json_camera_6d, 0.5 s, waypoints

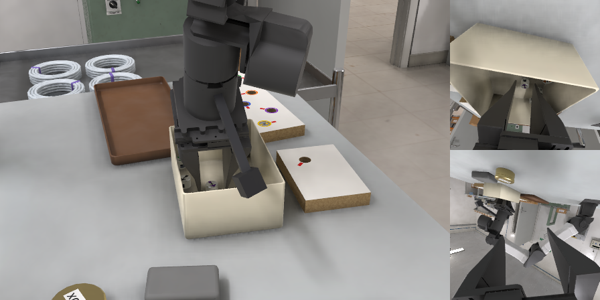R -235 85 342, 34 -22 91, -89 22 39, 75. L -15 37 627, -5 63 78, -99 9 -14, 30. Camera 363, -1 -87 -49
{"right": {"position": [-0.235, 0.085, 0.342], "rotation": [0.286, 0.951, 0.117, -0.894, 0.221, 0.390], "gripper": 0.075}, "left": {"position": [-0.015, 0.037, 0.627], "rotation": [0.164, 0.774, -0.612, -0.985, 0.095, -0.143], "gripper": 0.030}}

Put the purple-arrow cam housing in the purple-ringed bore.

{"right": {"position": [-0.235, 0.085, 0.342], "rotation": [0.286, 0.951, 0.116, -0.894, 0.221, 0.390], "gripper": 0.075}, "left": {"position": [-0.015, 0.037, 0.627], "rotation": [0.164, 0.774, -0.612, -0.985, 0.095, -0.143], "gripper": 0.004}}
